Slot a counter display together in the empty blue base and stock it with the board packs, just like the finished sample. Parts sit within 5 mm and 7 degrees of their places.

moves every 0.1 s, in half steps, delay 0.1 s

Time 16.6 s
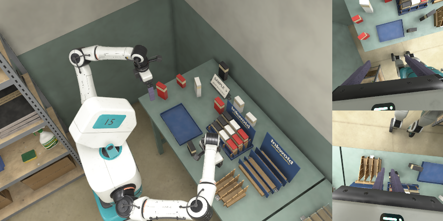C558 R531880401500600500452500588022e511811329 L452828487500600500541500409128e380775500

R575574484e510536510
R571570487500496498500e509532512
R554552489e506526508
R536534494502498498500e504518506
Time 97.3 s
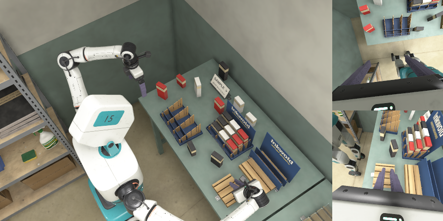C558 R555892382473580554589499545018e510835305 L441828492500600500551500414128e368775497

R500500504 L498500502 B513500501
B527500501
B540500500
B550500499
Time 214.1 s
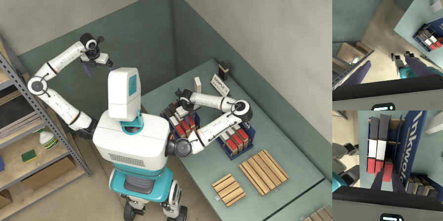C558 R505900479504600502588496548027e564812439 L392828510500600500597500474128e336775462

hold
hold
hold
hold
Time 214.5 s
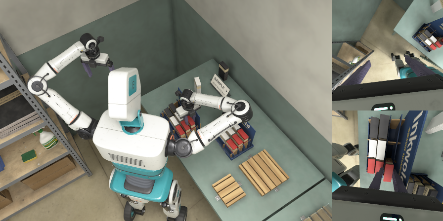C558 R505900479504600503588496548033e564812439 L392828510500600500597500474128e336775462

hold
R500486500
R500466500
R498442500
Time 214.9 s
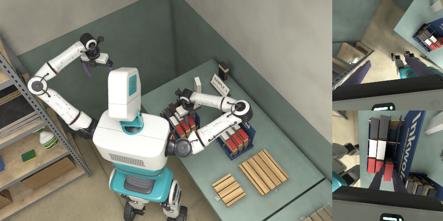C558 R505897479504600503588496548033e564810438 L392828510500600500597500474128e336775463

R498424500
R500410500e495462478
R500408498
R500428500
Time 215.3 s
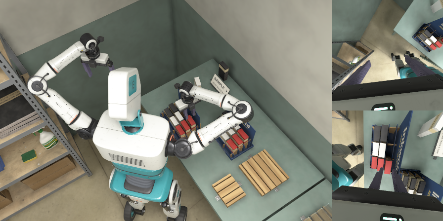C558 R505878479504600503588495548033e563803433 L392828510500600500597500474128e336775463

R502454500
R502478502
R500494500500500500540
R500500500500500500540
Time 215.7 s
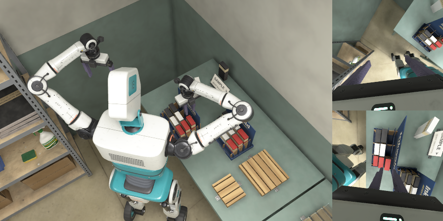C558 R505872478504600503588496548033e563801432 L392828510500600500597500474128e336775463

R500500500500500500540
R500500500500500500540
R500500500500500500533
hold
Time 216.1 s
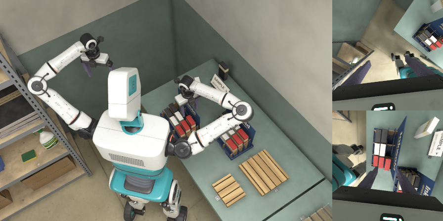C558 R505872478504600503588496548073e563802432 L392828510500600500597500474128e336775463

hold
hold
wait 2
B500500505
B500500518
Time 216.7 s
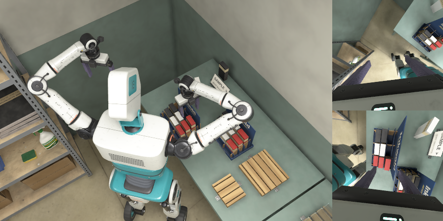C558 R505872479504600503587496548082e563802432 L392828510500600500597500475128e336775462

L498500500 B500500536
R498500502 B500500551
R496500502 B500500559
L498500498 B500500561
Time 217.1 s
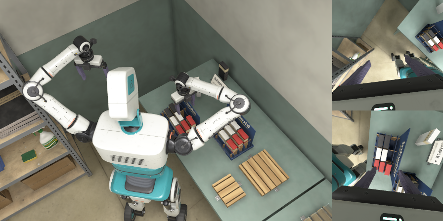C558 R496872487503600503581496558082e558801450 L380828504500600500599500486128e329775448

B500500556
L500500500 B500500544
B500500526
R502500500 L502500502
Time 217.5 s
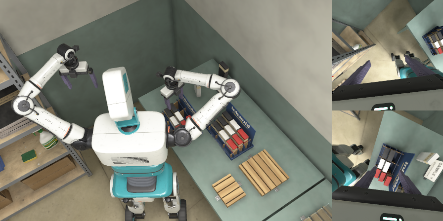C558 R483872495503600503571495570082e551801466 L366828494500600500600500501128e325775433

R504500500 L504500502
hold
hold
hold
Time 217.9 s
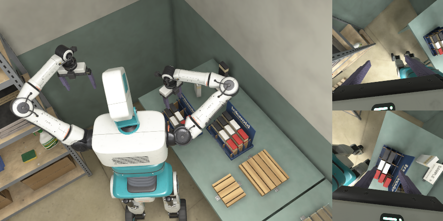C558 R484872495503600504571496570082e552802466 L366828494500600500600500502128e325775433

R510492510498494498500
R525486525498488498500
R546488546496480496500
R565496565492470492500
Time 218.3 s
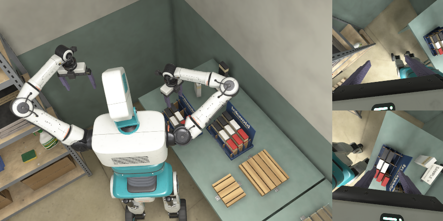C558 R487870499503600503566496575082e553803465 L366828494500600500600500502128e325775433

R576504574492464490500
R578508576494464490500
R578510576495464488500e495508512
R578512578495464488500e489504517
